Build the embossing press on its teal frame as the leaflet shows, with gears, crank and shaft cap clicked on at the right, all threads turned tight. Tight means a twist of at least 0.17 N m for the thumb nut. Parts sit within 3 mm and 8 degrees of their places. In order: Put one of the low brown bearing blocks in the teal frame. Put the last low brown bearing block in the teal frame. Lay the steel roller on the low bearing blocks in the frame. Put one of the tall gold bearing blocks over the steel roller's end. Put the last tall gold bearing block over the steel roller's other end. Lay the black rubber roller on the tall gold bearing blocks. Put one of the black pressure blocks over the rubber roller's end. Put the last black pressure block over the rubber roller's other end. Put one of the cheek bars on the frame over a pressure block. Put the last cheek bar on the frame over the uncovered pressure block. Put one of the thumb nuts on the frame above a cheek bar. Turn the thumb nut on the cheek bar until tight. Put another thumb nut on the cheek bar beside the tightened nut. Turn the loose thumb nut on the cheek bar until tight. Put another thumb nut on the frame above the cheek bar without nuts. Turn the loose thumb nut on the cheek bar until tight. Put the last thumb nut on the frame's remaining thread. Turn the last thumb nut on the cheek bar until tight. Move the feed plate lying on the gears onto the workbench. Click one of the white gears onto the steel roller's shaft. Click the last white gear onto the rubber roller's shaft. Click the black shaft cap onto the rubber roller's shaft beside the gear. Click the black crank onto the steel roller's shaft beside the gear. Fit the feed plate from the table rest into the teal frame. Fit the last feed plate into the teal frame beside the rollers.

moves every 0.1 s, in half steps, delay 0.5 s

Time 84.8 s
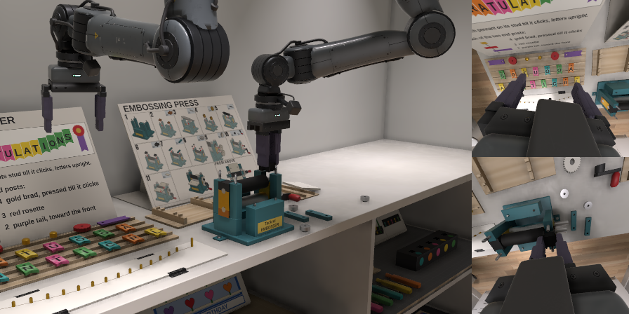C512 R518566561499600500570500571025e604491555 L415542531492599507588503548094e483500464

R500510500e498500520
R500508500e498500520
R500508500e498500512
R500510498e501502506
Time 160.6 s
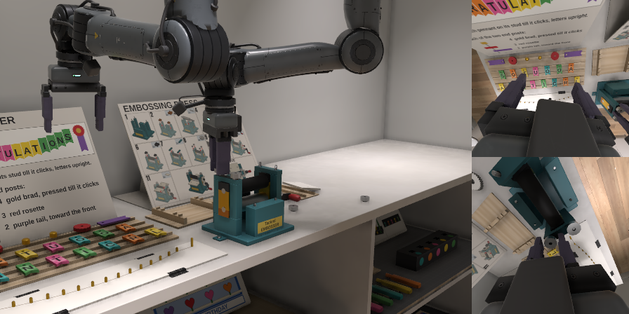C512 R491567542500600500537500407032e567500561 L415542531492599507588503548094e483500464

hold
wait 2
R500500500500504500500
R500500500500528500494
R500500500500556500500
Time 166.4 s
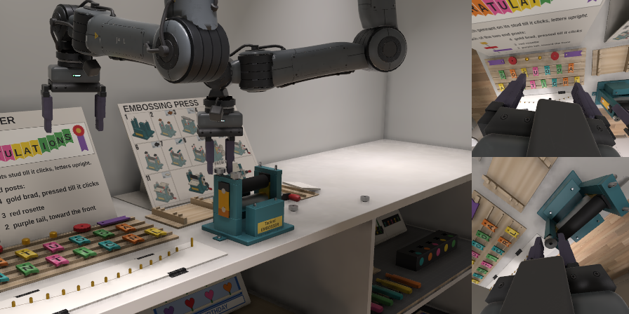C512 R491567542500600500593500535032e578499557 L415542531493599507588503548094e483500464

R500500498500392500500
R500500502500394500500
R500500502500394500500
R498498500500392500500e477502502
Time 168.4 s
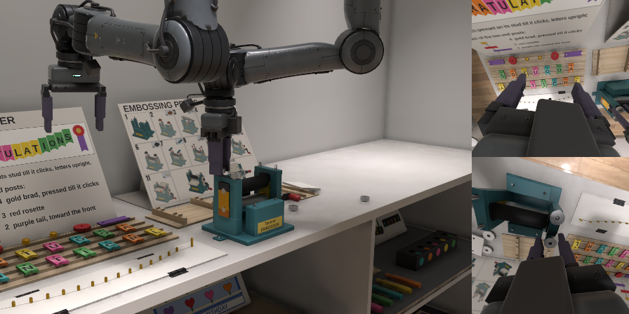C512 R491567542500600500485500401032e567500562 L415542531492599507588503548094e483500464

R500500500500498500500
hold
R500500500500500500486
hold
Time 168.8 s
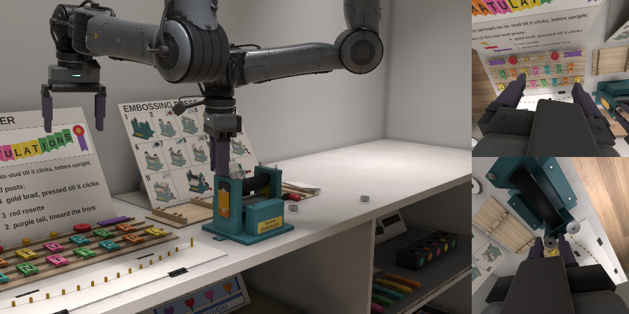C512 R491567542500600500537500407032e567500562 L415542531492599507588503548094e483500464

hold
hold
hold
hold
R500500500500506500500
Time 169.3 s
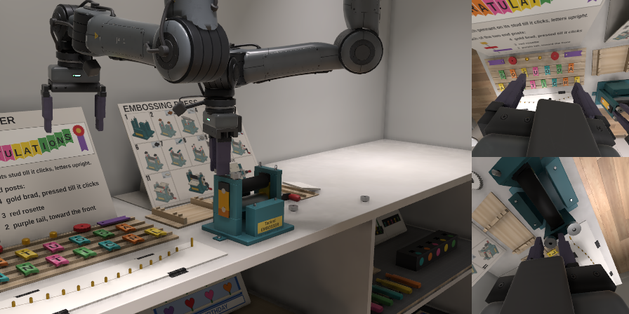C512 R491567542500600500538500407032e567500562 L415542531492599507588503548094e483500464

R500500500500528500500
R500500500500556500500
R500500500500582500500
R500500500500600500500
R500500500500608500500
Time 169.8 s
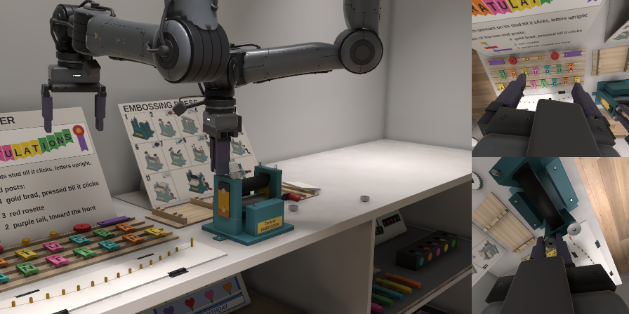C512 R491567542500600500537500407024e567500562 L415542531492599507588503548094e483500464

R500500500500610500500
R500500500500608500500
R500500500500608500500
R500500500500608500500
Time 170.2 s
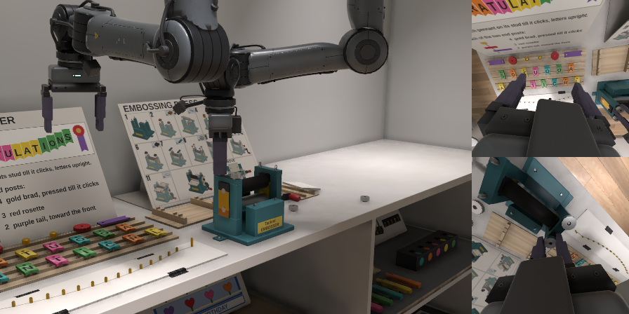C512 R491567542500600500488500401024e572500559 L415542531493599507588503548094e483500464

R500500500500608500500
R500500500500608500500
R500500500500608500500
R500500500500608500500
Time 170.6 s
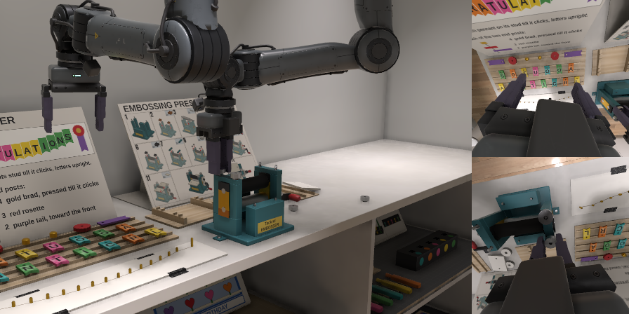C512 R491567542500600500418500443024e576500558 L415542531493599507588503548094e483500464

R500500500500608500500
R500500500500608500500
R500500500500606500500
R500500500502608500500
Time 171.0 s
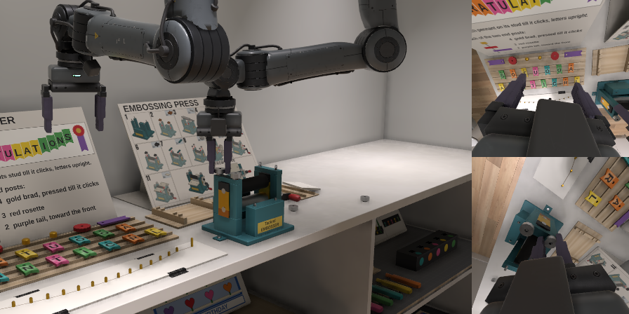C512 R491567542500600500401500513024e578500557 L415542531493599507588503548094e483500464

R500500500502608500500
R500500500500608500500
R500500500500608500500e480502486
R500500500500606500500
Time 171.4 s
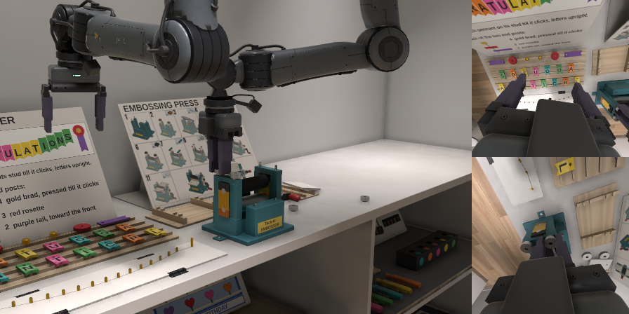C512 R491567542500600500452500588024e579499556 L415542531493599507588503548094e483500464

R500500500500606500500
R500500500500608500500
R500500500500608500500
R500500500500608500500
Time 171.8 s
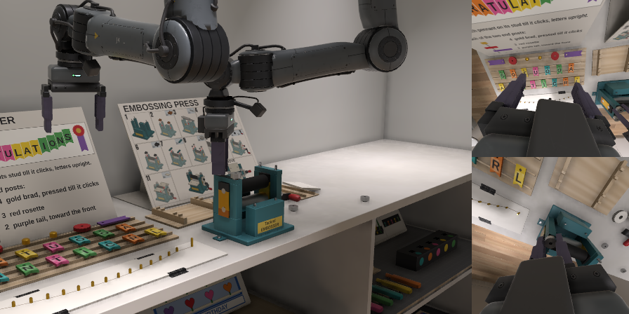C512 R491567542500600500524500597024e578500556 L415542531492599507588503548094e483500464

R500500500500608500500e486500477
R500500500500608500500e496500487
R500500500500608500500e501500496
R500500500500608500500e502500498
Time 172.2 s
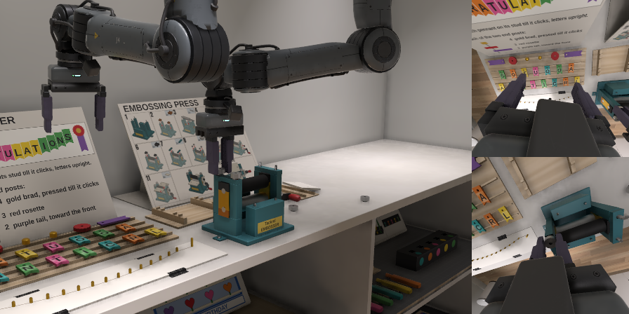C512 R491567542500600500593500538024e571500551 L415542531492599507588503548094e483500464

R500500500502608500500e502502500
R500500500502608500500e500502500
R500500500500606500500e500502500
R500500500500590500500e502502502
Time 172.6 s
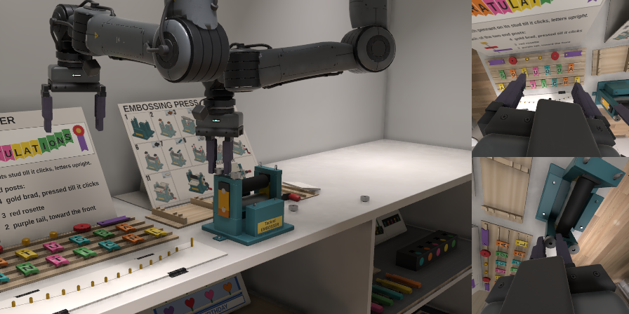C512 R491567542500600500590500457024e569500548 L415542531492599507588503548094e483500464

R500500500500568500510
R500500500500538500508e499500496
R500500500500512500500
hold
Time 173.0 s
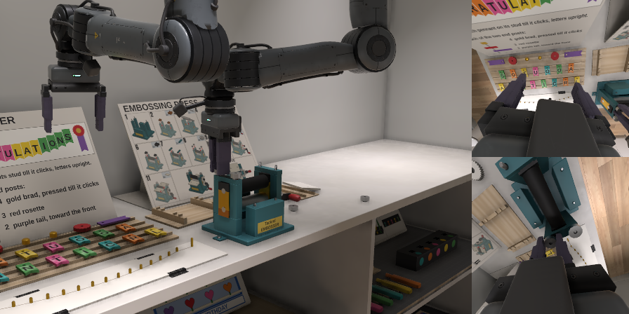C512 R491567542500600500528500404024e569500548 L415542531492599507588503548094e483500464

R500500500500496500500
R500500500500472500500
R500500500500444500500
R500500500500418500500
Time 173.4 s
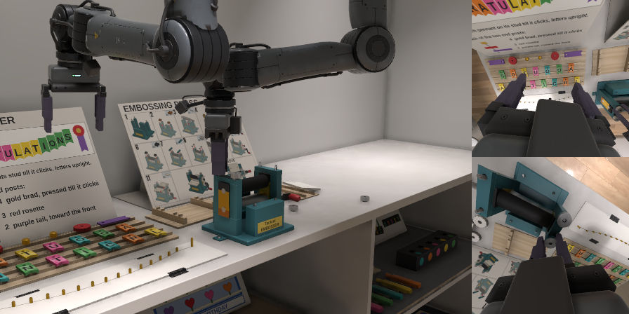C512 R491567542500600500486500401024e569500548 L415542531492599507588503548094e483500464

R500500500500400500500
R500500500500392500500
R500500500500392500500
R500498500498392502500
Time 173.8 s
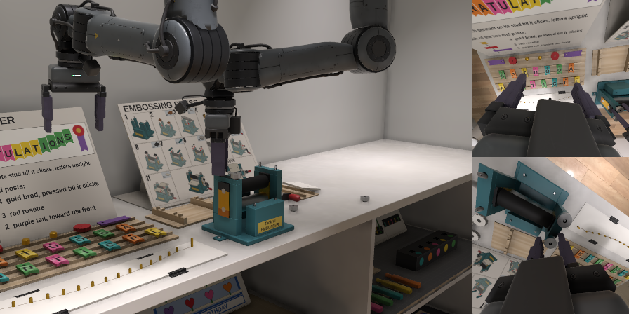C512 R491567542500600500501500400032e570500550 L415542531492599507588503548094e483500464

R500500500498392500500
R500500500500392500500
R500500502500394500500
R500500498498394500500
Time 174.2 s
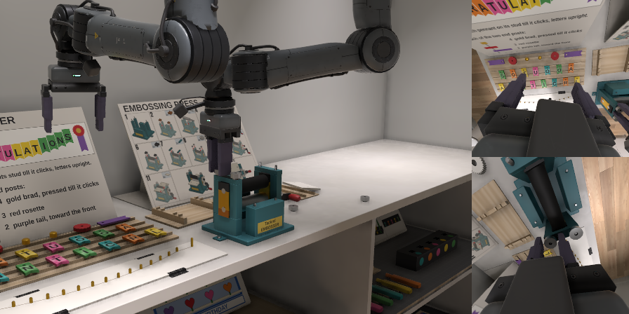C512 R491567542501600501570500429032e575500555 L415542531493599507588503548094e483500464

R500500498498392500500
R500500500498392500500
R500500502500392500500
R500500500500392500500
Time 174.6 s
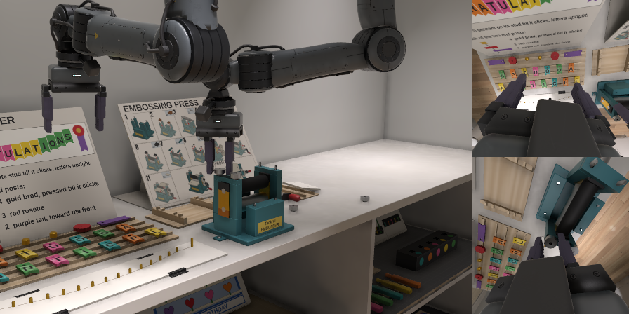C512 R491567542500600501600500495032e577500557 L415542531493599507588503548094e483500464

R500500500500392500500
R500500500498392500500
R500500500498392500500
R500500500500394500500
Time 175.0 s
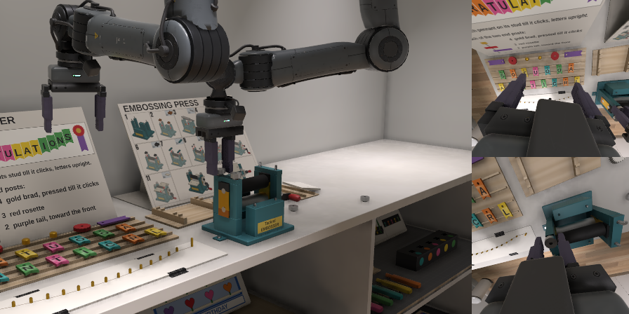C512 R491567542500600500563500578032e579499557 L415542531493599507588503548094e483500464

R498500500500394500500
R498500500500392500500
R500500498500392498500e470502507
R500500500500392498500
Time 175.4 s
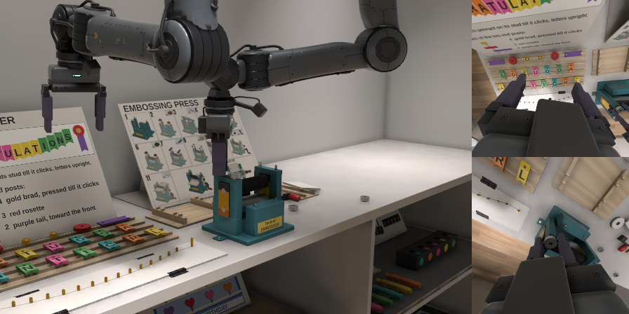C512 R491567542500600500484500599032e578500558 L415542531492599507588503548094e483500464

R500500502500392500500
R502500500500392500500
R500500500500394498500e479502504
R498500500498394498500e489502494
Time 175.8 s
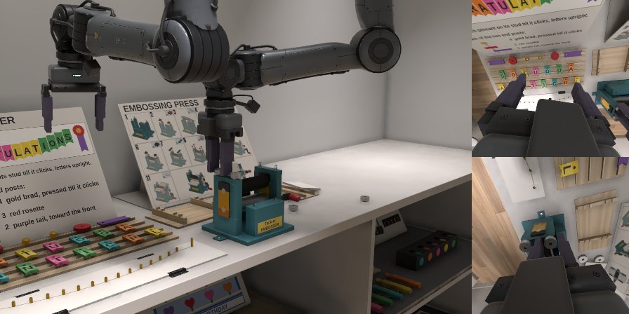C512 R491567542500600500416500554032e573500560 L415542531492599507588503548094e483500464

R500500498498392498500e499502496
R500500500500392500500e500500500
R500500500500392500500e502500500
R500500500500392500500e500500500
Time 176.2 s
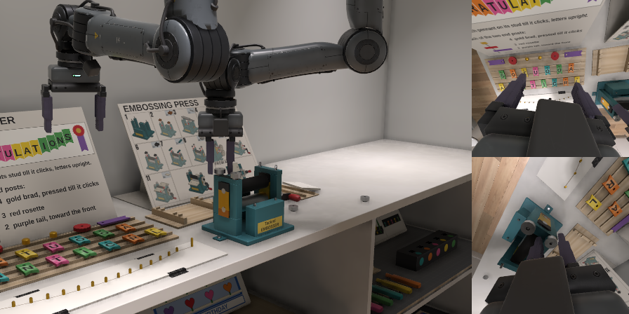C512 R491567542500600501404500473032e568500563 L415542531492599507588503548094e483500464

R500500500500394500500e502500500
R500500500500410500500e500500502
R502500500500432500500e498500502
R500500500500462500500
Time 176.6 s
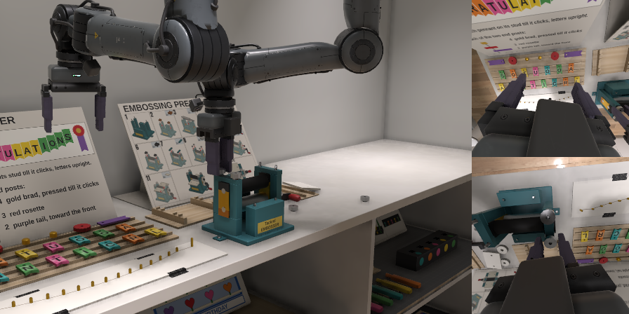C512 R491567542500600500455500411032e567500562 L415542531492599507588503548094e483500464

R500500500500488500500
hold
hold
R500500500500500500468
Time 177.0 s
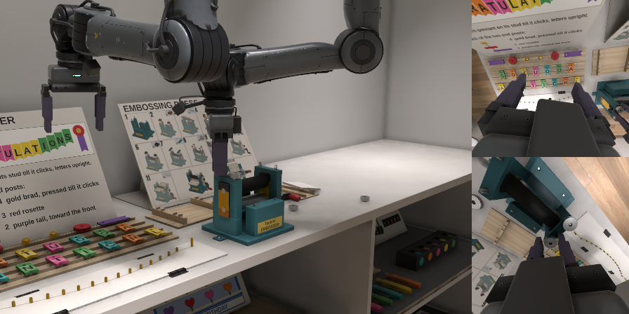C512 R491567542500600500527500404032e567500562 L415542531492599507588503548094e483500464

hold
hold
hold
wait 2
R500500500500506500500
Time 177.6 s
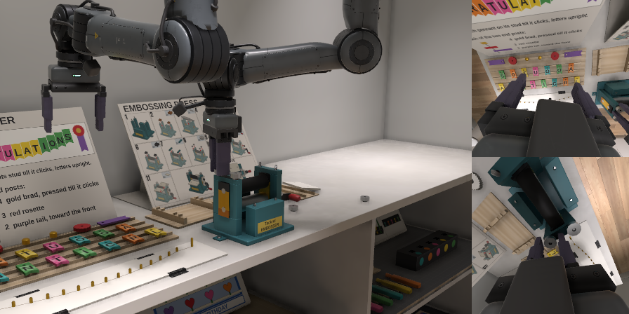C512 R491567542500600500537500407032e567500563 L415542531492599507588503548094e483500464

R500500500500530500500
R500500500500556500500
R500500500500584500500
R500500500500604500500
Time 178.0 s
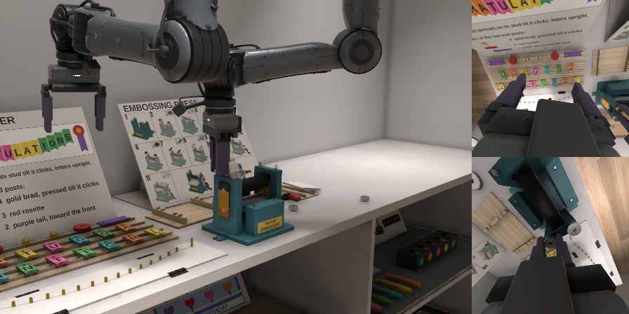C512 R491567542500600500537500407024e567500562 L415542531492599507588503548094e483500464

R500500500500610500500
R500500500500612500500
R500500500500612500500
R500500500500612500500
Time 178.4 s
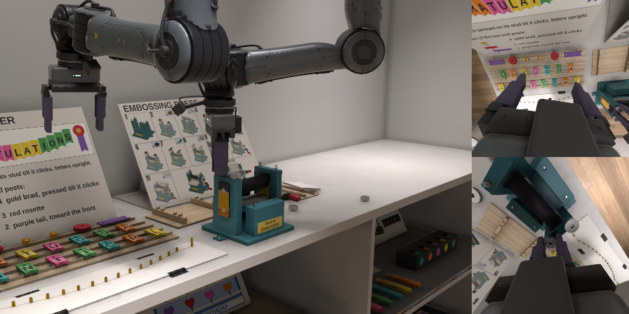C512 R491567542500600500515500401024e568500561 L415542531493599507588503548094e483500464

R500500500500612500500
R500500498500610500500
R500500498500610500500
R500500500500610500500
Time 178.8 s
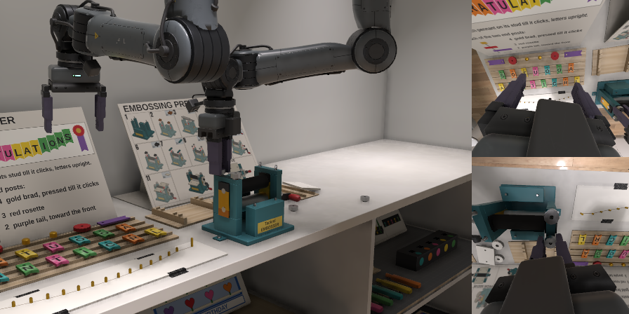C512 R491567542500600500438500422024e574500558 L415542531493599507588503548094e483500464

R500500500500610500500
R500500500500610500500
R500500500500610500500
R500500500502612500500
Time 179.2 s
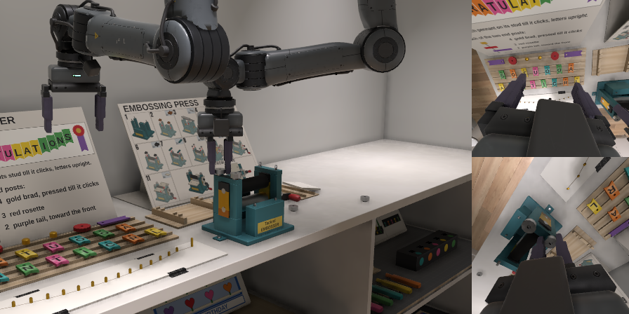C512 R491567542500600500400500497024e578500557 L415542531493599507588503548094e483500464

R498500500502612500500
R498500500500610500500
R498500500500610500500e482502486
R500500500500610500500
